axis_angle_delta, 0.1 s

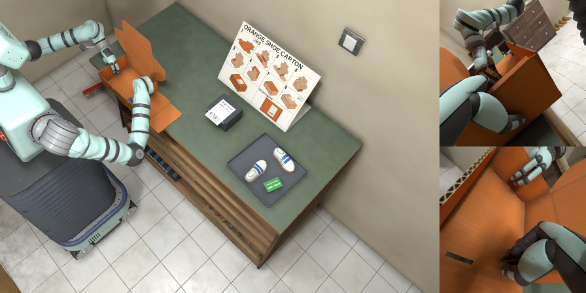R 503 -81 19, 14 -8 -99, 40 92 -1, 0, tips 8 25 103, 17 33 102, 4 36 104. L 472 108 32, -9 -18 -98, -1 98 -18, 4, tips 12 -29 103, 17 -45 105, 3 -46 103. Base. Camera -51 -1024 1503, 36 31 -88, 70 -71 4

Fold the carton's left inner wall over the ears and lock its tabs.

right position: 0.0 0.0 -0.1; rotation: 0.42 0.70 -0.58 0.1; gripper: 0.0; thumb: 0.6 2.5 -1.0; index: -0.2 -1.2 -0.8; middle: 0.1 -0.9 -0.6
left position: 0.0 0.0 -0.2; rotation: -0.62 -0.19 -0.76 0.1; gripper: 0.0; thumb: 0.3 -2.2 -0.9; index: -0.1 2.0 -1.0; middle: 0.0 0.6 -0.3
base: 0.0 0.0 0.0
